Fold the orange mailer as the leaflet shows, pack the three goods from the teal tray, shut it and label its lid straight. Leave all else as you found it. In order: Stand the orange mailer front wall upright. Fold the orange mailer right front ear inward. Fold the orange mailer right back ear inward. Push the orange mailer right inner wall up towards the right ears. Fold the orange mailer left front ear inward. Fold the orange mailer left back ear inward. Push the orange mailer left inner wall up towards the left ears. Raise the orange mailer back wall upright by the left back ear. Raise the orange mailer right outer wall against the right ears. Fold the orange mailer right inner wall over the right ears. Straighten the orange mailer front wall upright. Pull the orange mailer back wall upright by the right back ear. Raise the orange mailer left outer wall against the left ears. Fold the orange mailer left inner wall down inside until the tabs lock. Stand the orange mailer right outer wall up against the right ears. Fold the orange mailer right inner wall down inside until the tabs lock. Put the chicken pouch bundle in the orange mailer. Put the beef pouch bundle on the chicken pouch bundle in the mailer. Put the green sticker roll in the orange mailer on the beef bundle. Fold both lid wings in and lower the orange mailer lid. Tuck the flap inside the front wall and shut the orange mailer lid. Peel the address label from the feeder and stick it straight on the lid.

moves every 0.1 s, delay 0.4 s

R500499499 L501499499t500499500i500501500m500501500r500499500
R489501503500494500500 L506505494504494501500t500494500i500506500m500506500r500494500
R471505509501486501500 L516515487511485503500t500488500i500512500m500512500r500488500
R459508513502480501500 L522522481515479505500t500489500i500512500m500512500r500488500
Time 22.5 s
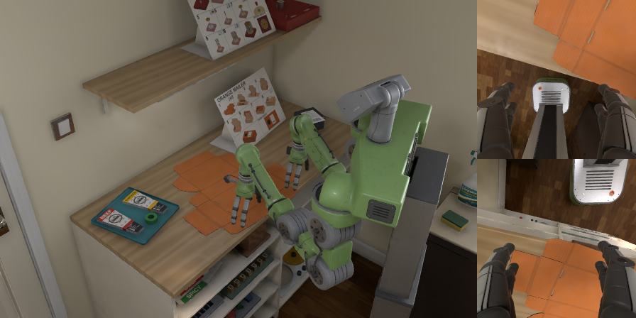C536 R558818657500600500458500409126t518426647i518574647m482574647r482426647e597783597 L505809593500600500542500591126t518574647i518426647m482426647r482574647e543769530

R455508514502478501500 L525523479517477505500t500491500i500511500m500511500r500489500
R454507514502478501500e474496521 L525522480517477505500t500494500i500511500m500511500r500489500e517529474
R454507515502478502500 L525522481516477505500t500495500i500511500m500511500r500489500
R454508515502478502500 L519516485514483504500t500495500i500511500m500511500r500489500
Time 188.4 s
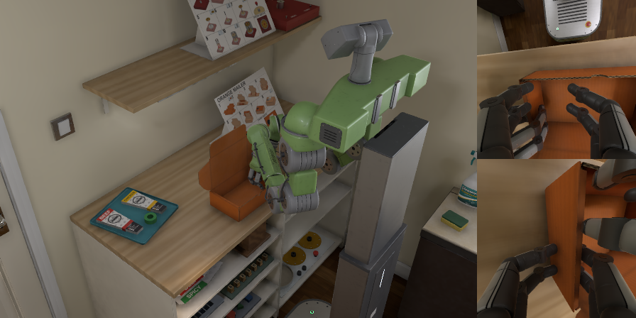C536 R519835676469589467440455434003t519495639i518514643m482515644r482494639e590785641 L522821653508599508428512432055t518524646i518454647m482451647r482525647e536780576

R500498497510500490500 L459483470499498500500m500497499
R499498496513500487500e497499496 L458484471499497501500e492481488
R499499496515500486500t500511494i500475486m500476487r500521488e491498493 L458486471498496502500
R499500497515500486500 L458487471498495502500
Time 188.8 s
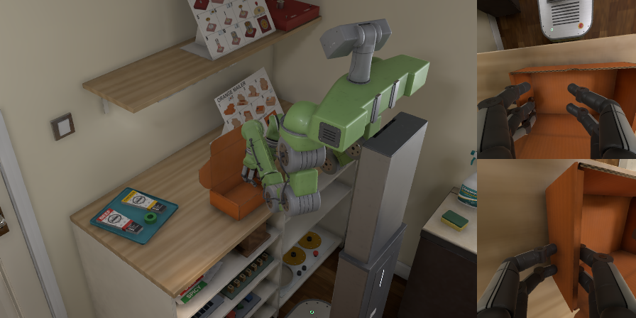C536 R519834676471590468439457433003t519495639i518514644m482515644r482494639e590785641 L513814646507599507428510432057t518524646i518451647m482453647r482525647e534777574

R499500497513500489500i500476487m500477488r500522488 L463490475498496502500
R499500498507500494500 L479494486
Rt500513493i500478488m500479489r500523486 L493498495
R501501500
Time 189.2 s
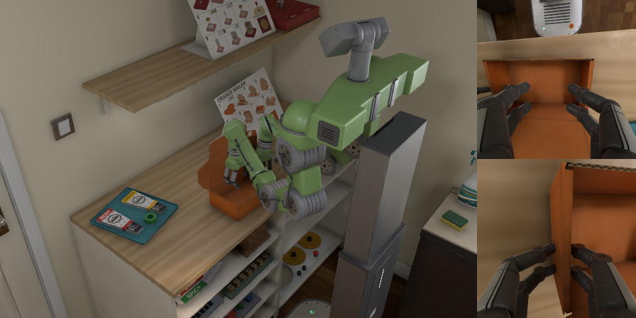C536 R518834676491599489433486427003t519493641i518512643m482513643r482493641e586783638 L493807633506600506432508428058t518524646i518451647m482451647r482525647e529770568

R501501500500500500500
hold
hold
Ri500479489m500479490r500524485 L502500499
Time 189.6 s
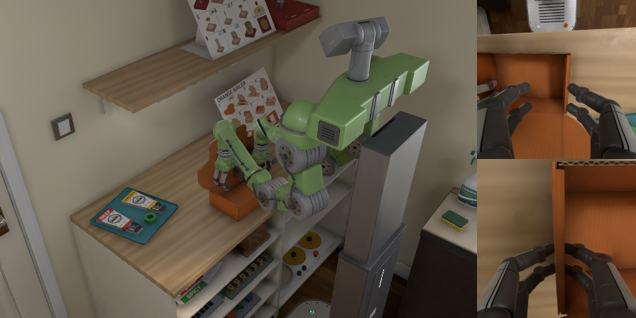C536 R518834675496600495433494426004t519492641i518512643m482512643r482493641e585783637 L487806629505600505433507426058t518524646i518451647m482451647r482525647e528768568

L503499499
hold
hold
hold
Rt500507496i500489496m500489496r500513493 Lt500514500i500511500m500510500r500514500
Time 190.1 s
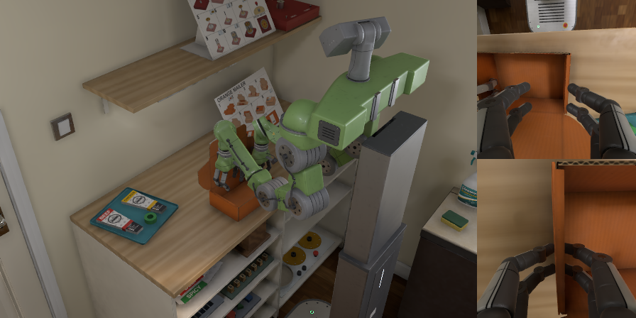C536 R518834676496600495433494426004t519492641i518512643m482512643r482493641e585783637 L487806629505600505433507426058t518524646i518451647m482451647r482525647e528768567

Rt500501500i500499500m500499500r500501500 Lt500518500i500507500m500507500r500517500
Rt500499500i500501500m500501500r500499500
Rt500499500i500501500m500501500r500499500 Lt500506500
Rt500498500i500501500m500501500r500499500
Rt500497500i500502500m500502500r500498500
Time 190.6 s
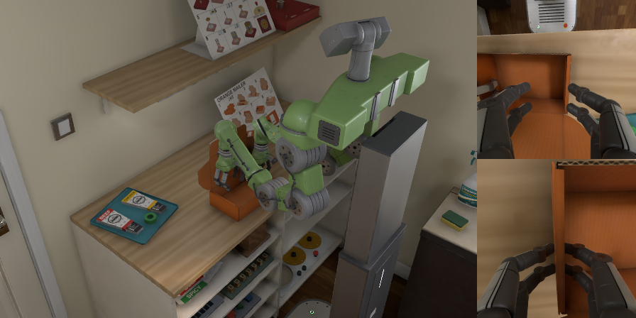C536 R518834676496600495433494426004t519492641i518512643m482513643r482493641e585783637 L488805629505600505433507426060t518532647i518456647m482455647r482531647e528768567

Rt500489502i500509501m500509501r500488502
Rt500488504i500512503m500512503r500485504
Rt500490504i500509503m500508503
Rt500494503
